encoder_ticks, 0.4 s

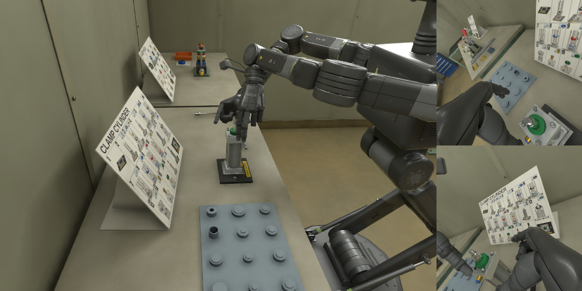R joints 102 52 -126 99 67 15 99, 544 -116 157, 0 94 -34, 100 0 0, 72, tips 15 -12 123, 15 105 124, 7 44 75, -10 40 66, -21 39 59. L joints 104 -3 -98 67 79 -114 137, 523 3 191, 0 -1 -100, -30 -95 1, 96, tips 15 12 123, 23 -106 124, 6 -106 125, -10 -40 66, -22 -39 59. Torso joints 272. Base. Camera 682 778 614, -9 -85 -53, -100 9 2
3203,2645,610,3176,2808,2224,3173,72,15,-12,123,15,105,124,7,44,75,-10,40,66,-21,39,59,3231,2016,935,2812,2947,748,3605,96,15,12,123,23,-106,124,6,-106,125,-10,-40,66,-22,-39,59,272,0,0,2048

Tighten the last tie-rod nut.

3206,2646,610,3178,2808,2223,3174,72,15,-12,123,15,105,124,7,44,74,-10,40,66,-21,39,59,3253,2153,922,3039,2901,920,3650,96,15,9,124,23,-103,125,6,-103,125,-10,-40,66,-21,-39,59,271,0,0,2048
